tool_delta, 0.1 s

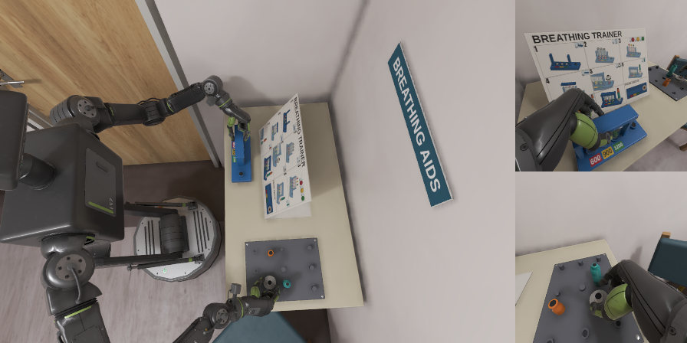R 10 995 -35, 29 75 59, 89 1 -45, 22, tips 15 21 125, 15 73 126, 6 43 74, -10 40 66, -21 39 60. L -99 927 505, -5 79 -61, -100 1 10, 21, tips 15 -20 125, 15 -66 125, 6 -45 63, -10 -43 56, -22 -42 51. Base. Camera 1862, -3 93 36, 100 3 0

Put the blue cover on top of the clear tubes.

R500500500500500500501t500500500i500500500m500500500r500500500l500500500 L494502502499501501485t500492499i501509498m500500500r500500500l501501501 B500500500
